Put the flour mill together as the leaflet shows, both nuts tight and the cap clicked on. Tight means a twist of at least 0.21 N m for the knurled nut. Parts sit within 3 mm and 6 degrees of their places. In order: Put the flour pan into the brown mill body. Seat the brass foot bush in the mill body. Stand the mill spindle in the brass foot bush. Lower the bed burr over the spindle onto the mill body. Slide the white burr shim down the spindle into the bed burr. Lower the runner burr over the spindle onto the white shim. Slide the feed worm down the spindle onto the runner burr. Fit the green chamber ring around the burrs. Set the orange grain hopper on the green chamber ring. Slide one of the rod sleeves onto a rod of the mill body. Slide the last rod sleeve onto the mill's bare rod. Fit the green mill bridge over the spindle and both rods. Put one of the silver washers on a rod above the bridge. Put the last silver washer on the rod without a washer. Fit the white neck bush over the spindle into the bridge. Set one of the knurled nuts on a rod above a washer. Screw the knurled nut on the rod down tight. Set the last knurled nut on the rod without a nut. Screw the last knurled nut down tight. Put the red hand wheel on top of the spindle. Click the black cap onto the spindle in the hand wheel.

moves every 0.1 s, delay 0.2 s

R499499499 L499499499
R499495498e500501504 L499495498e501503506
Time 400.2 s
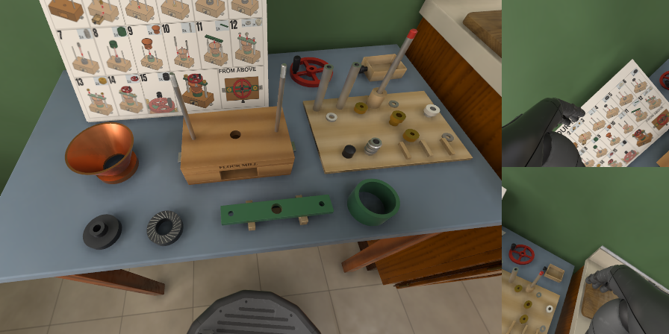C558 R591505320500600500506500600096t515488623i521606624m504606625r487607622l472604602e621508247 L454503338500600500494500400096t515512623i521394624m504394625r487393622l472396602e400499274 E504545

R499486496501500500500e499499509 L499486496501500500500e504504513
R499476495e498493512 L500476495e508502518
R499469495e495486512 L499470495e512497519
R499469497e494481510 L499469497e514492516
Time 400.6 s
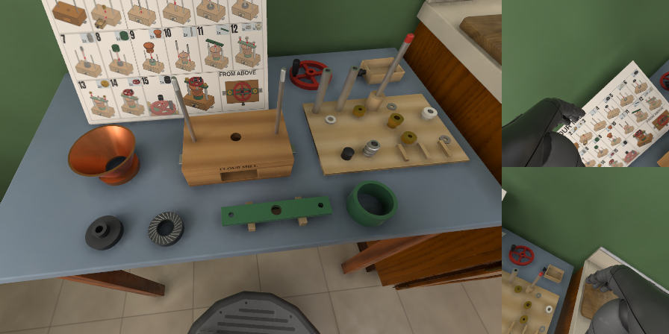C557 R591505322500600501506499600096t515488623i521606624m504606625r487607622l472604602e621511251 L454502339500600501494501400096t515512623i521394624m504394625r487393622l472396602e402503279 E504545

R499472500e494480508 L499473500e515491513
R500476502e494481507 L500476502e515491512
R500482503e496485506 L500483503e513495511
R500491503499500500500e498492505 L500491503499500500500e511501511
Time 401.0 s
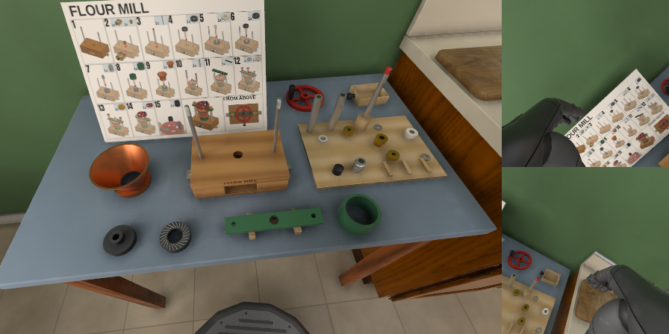C553 R591506329500600501506499600096t515488623i521606624m504606625r487607622l472604602e619516261 L454504346500600501494501400096t515512623i521394624m504394625r487393622l472396602e407512292 E504545

R499498502e499498504 L499499502e507505509
hold
hold
hold
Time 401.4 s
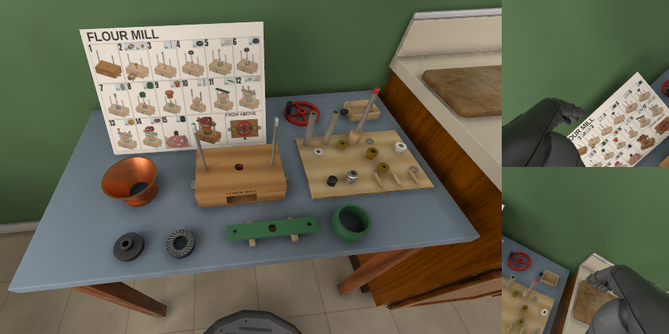C552 R591511333500600499506501600096t515488623i521606624m504606625r487607622l472604602e619520266 L454508351500600500494500400096t515512623i521394624m504394625r487393622l472396602e410519298 E504545

hold
B499498502
B496489512
B492474528
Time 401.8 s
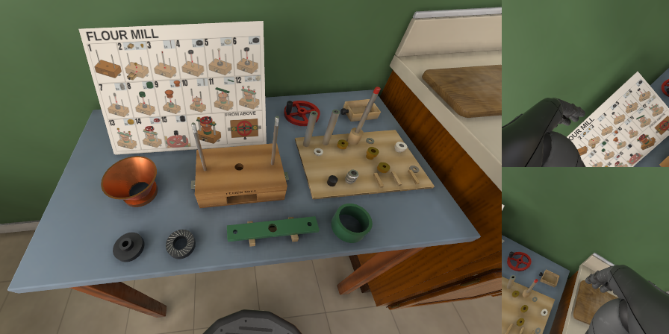C552 R591510333500600500506500600096t515488623i521606624m504606625r487607622l472604602e619520266 L454508350500600500494500400096t515512623i521394624m504394625r487393622l472396602e410519298 E504545

B489460542
B487453548
B487454547
B490464537
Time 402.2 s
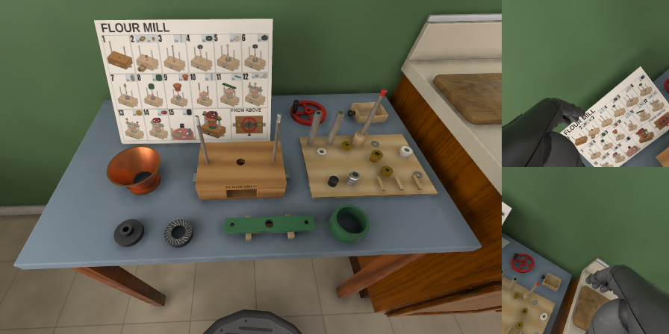C552 R592510332500600500506500600096t515488623i521606624m504606625r487607622l472604602e620520265 L455508350500600500494500400096t515512623i521394624m504394625r487393622l472396602e412518298 E504545

B495480520
hold
hold
hold
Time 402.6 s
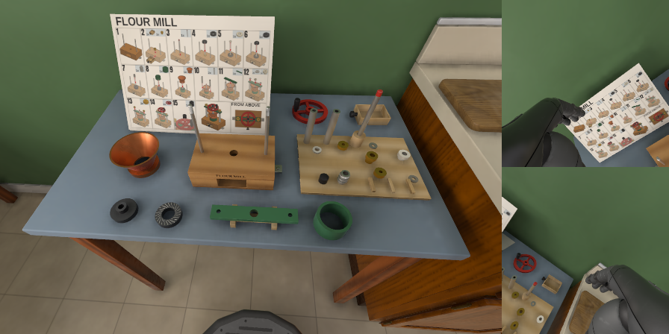C552 R591511333499600500506500600096t515488623i521606624m504606625r487607622l472604602e616520267 L454507351500600500494500400096t515512623i521394624m504394625r487393622l472396602e408519299 E504545

hold
hold
hold
hold
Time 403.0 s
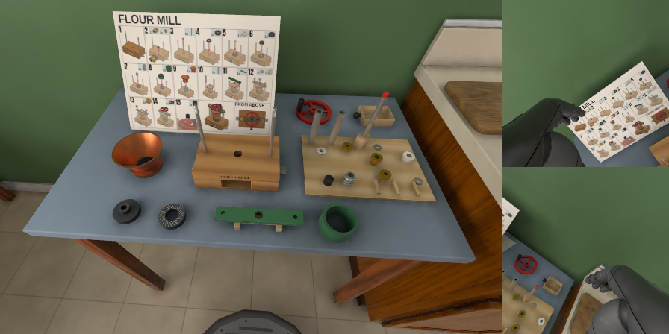C552 R591510333500600500506500600096t515488623i521606624m504606625r487607622l472604602e619520266 L454508350500600500494500400096t515512623i521394624m504394625r487393622l472396602e411519298 E504545

hold
hold
hold
hold
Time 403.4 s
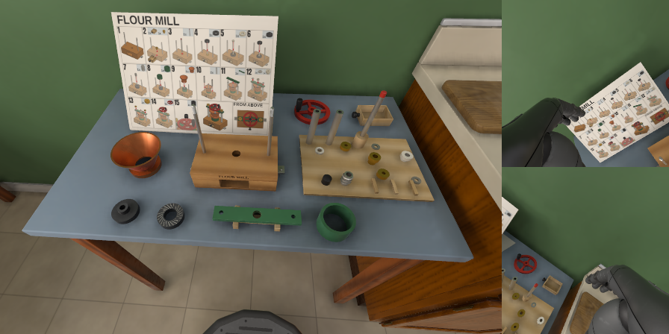C552 R591510333500600500506500600096t515488623i521606624m504606625r487607622l472604602e619520266 L454508351500600500494500400096t515512623i521394624m504394625r487393622l472396602e411519298 E504545

hold
L499499500
L498499502502501502500
L497499504504503503500
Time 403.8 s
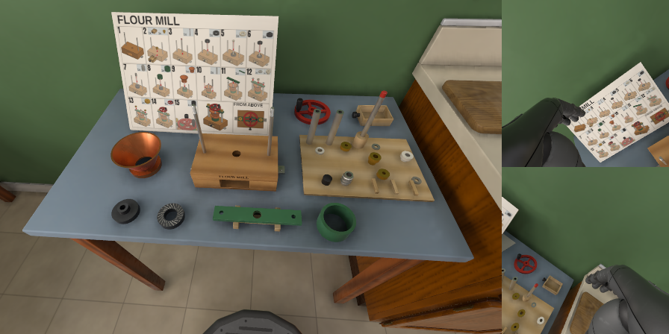C552 R591510333500600500506500600096t515488623i521606624m504606625r487607622l472604602e619520266 L454508350500600500494500400096t515512623i521394624m504394625r487393622l472396602e410519298 E504545

R499499499 L496498506506504505500
L494497508508505507500
L493496511510506509500
L492496512512507511500e496507501
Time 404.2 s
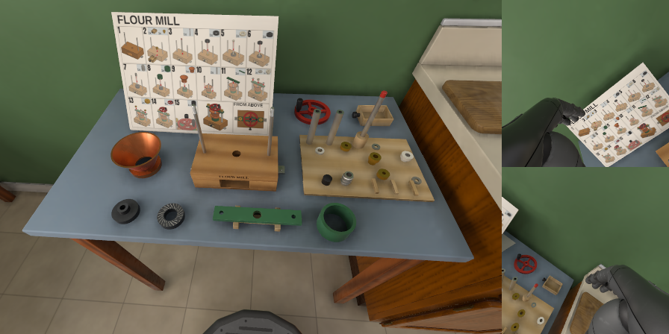C552 R591510333500600500506500600096t515488623i521606624m504606625r487607622l472604602e619520266 L453507353494600507489506401096t515512623i521394624m504394625r487393622l472396602e410519298 E504545

L491495514514508514500e495509501
L490493516516509516500e495507501
L488489518517510520500e493507499
L488487518518511523500e493507499
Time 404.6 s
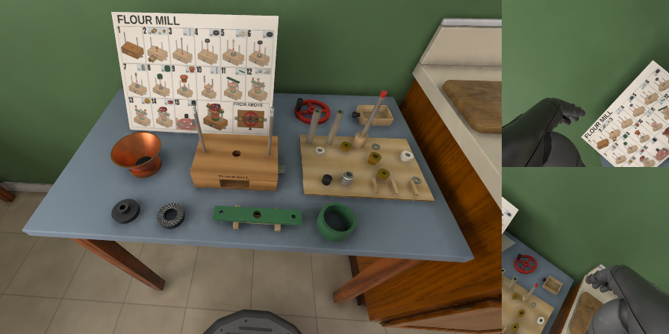C552 R591510333500600500506500600096t515488623i521606624m504606625r487607622l472604602e619520266 L450506359482596522479518404096t515512623i521394624m504394625r487393622l472396602e408521298 E504545

L487484517520511526500e492508499
L487480516521511530500e491511499
L487476515523510534500e491510499
L489472512523509537500e489510497
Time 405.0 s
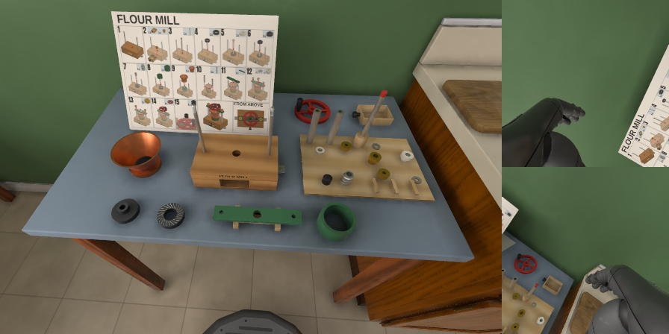C552 R591510333500600500506500600096t515488623i521606624m504606625r487607622l472604602e619520266 L445500367459578547459530414096t515512623i521394624m504394625r487393622l472396602e406523297 E504545

L491469508524508541500e488512497
L494465503525506545500e491512499
L498462497526504548500e489511497
Re500500500 L503459490527501551500e489511496
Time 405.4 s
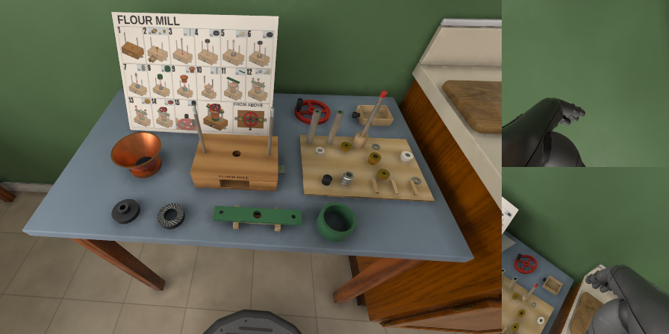C552 R591510333500600500506500600096t515488623i521606624m504606625r487607622l472604602e619520266 L440488372438534571434527429096t515512623i521394624m504394625r487393622l472396602e402527297 E504545

L509458483528498554500e488512495
L514460478530496556500e488514495
L515467479530494555500e484518493
L512477483530493551500e483522492
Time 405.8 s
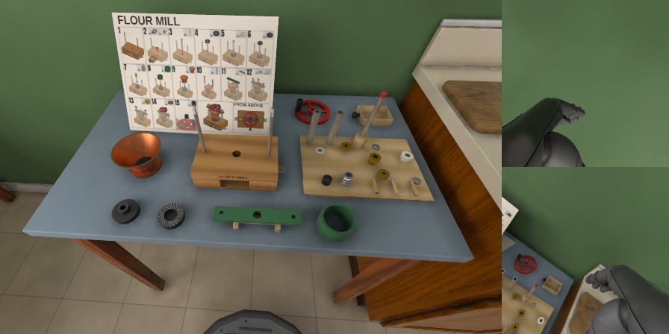C552 R591510333500600500506500600096t515488623i521606624m504606625r487607622l472604602e619520266 L442471369439465571424502435096t515512623i521394624m504394625r487393622l472396602e398531295 E504545

L509489488528493547500e480524489
L510497488527494545500e480523487
L513501484527495543500e481521486
L516501477528495542500e483518486
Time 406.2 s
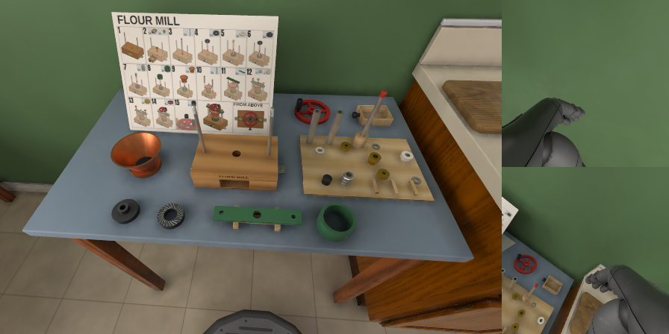C552 R591510333500600500506500600096t515488623i521606624m504606625r487607622l472604602e619520266 L449461362475413543436481425096t515512623i521394624m504394625r487393622l472396602e392538292 E504545

L517502473528495541500e485516487
L518509473527495541500e486514487
L518520476525495542500
L518530479524495543500
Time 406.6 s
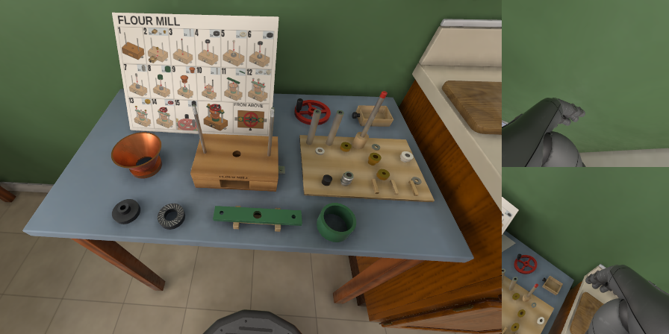C552 R591510333500600500506500600096t515488623i521606624m504606625r487607622l472604602e619520266 L457462353525404510453479414096t515512623i521394624m504394625r487393622l472396602e385545287 E504545

L518538480523495544500
L519544481523495546500e492509490
L518549482523495546500e494507492
L513554487521495546500e495505493
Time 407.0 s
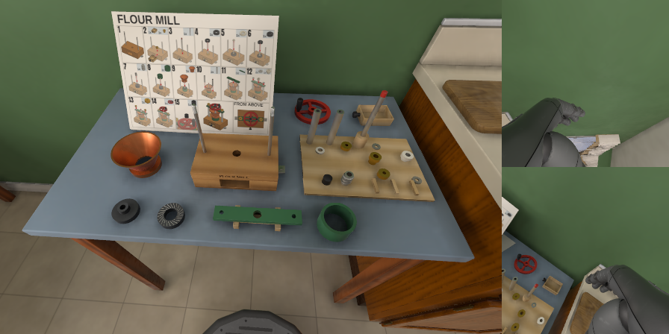C552 R591510333500600500506500600096t515488623i521606624m504606625r487607622l472604602e619520266 L467477343578439485472487405096t515512623i521394624m504394625r487393622l472396602e379549280 E504545

L505558492519495546500e494503492
L495558498516494545500e495502493
L485558503513493544500e495501493
L477557506511492543500e496502494
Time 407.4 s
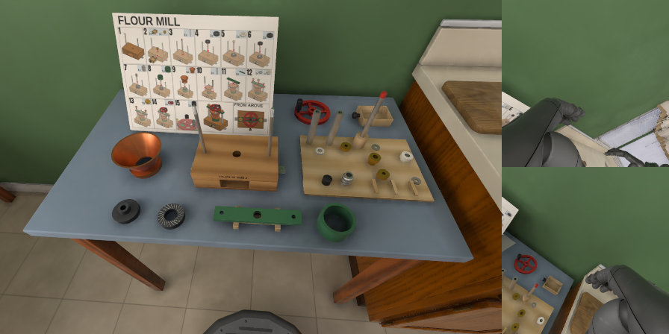C552 R591511333500600500506500600096t515488623i521606624m504606625r487607622l472604602e619520266 L470501340599497483483498401096t515512623i521394624m504394625r487393622l472396602e377551278 E504545

L470553507508492540500e496502494
L464548508505492537500e496501494
L459543507503491536500e496500494
L456537506501491533500e497500495
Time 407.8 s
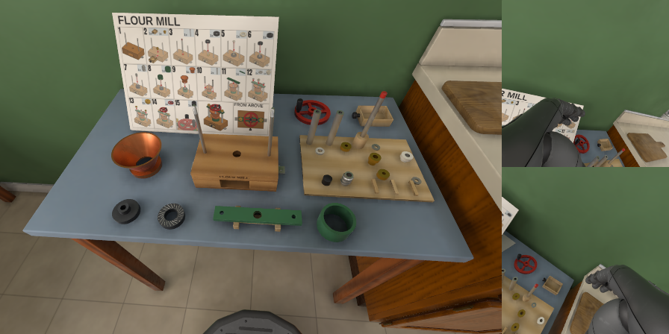C552 R591510333500600500506500600096t515488623i521606624m504606625r487607622l472604602e619520266 L461522343590544494492503400096t515512623i521394624m504394625r487393622l472396602e376552276 E504545

L455532503500491531500e497501495
L455527501499491528500e497501495
L457523499498492525500e497500495
L460517498497492522500e498501497
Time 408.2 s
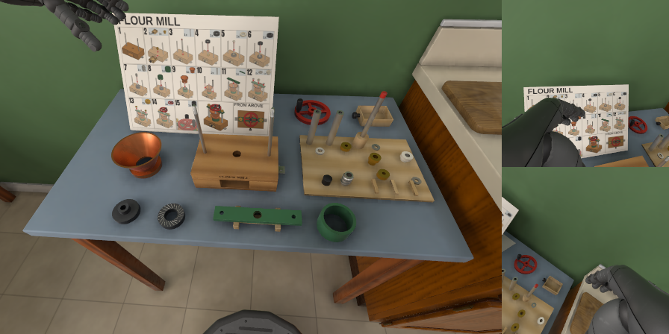C552 R591510333500600500506500600096t515488623i521606624m504606625r487607622l472604602e619520266 L444537346564576504503503400096t515512623i521394624m504394625r487393622l472396602e374552273 E504545

L463514497497493519500e498500497
L468511495497493516500e499501498
L472508495497494514500e499499498
L477505494497495511500e499500498
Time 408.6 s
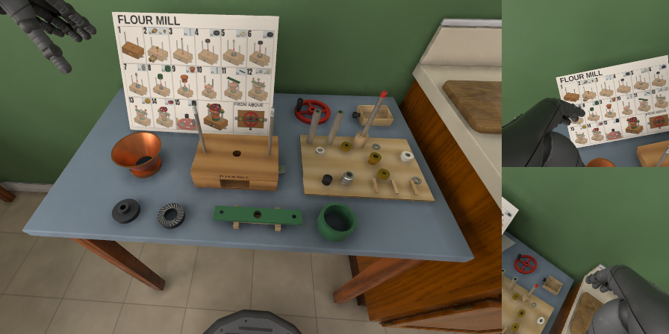C552 R591510333500600500506500600096t515488623i521606624m504606625r487607622l472604602e619520266 L428544345541591507512502401096t515512623i521394624m504394625r487393622l472396602e373552271 E504545

L482504495498496508500e499499498
L488503496498497506500e500500500
L493501498
hold
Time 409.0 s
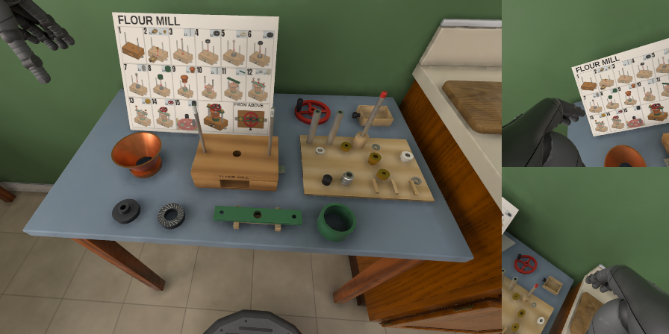C552 R591510333500600500506500600096t515488623i521606624m504606625r487607622l472604602e619520266 L419547344528596506519500402096t515512623i521394624m504394625r487393622l472396602e373552270 E504545

hold
L500499498
hold
hold
hold
